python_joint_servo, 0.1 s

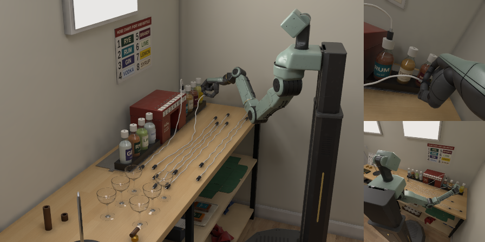R joints 63 43 79 38 -78 -21, 557 -581 131, 41 6 -91, 80 -50 33, 2, tips 23 41 128, 24 70 130, 8 54 76, -14 52 67. Torso joints 516. Base. Camera 155 2368 1125, 17 -91 -37, -98 -19 0
arm.servo_j([1.106, 0.757, 1.387, 0.672, -1.357, -0.360])
arm.gripper.move(0.002)
arm.move_thumb(0.023, 0.041, 0.128)
arm.move_index(0.024, 0.070, 0.130)
arm.move_middle(0.008, 0.054, 0.076)
arm.move_ring(-0.014, 0.052, 0.067)
torso.move(0.516)
base.move(0.000, 0.000, 0.000)

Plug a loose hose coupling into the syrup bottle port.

arm.servo_j([1.110, 0.757, 1.394, 0.744, -1.328, -0.235])
arm.gripper.move(0.000)
arm.move_thumb(0.023, 0.046, 0.127)
arm.move_index(0.026, 0.065, 0.128)
arm.move_middle(0.008, 0.054, 0.075)
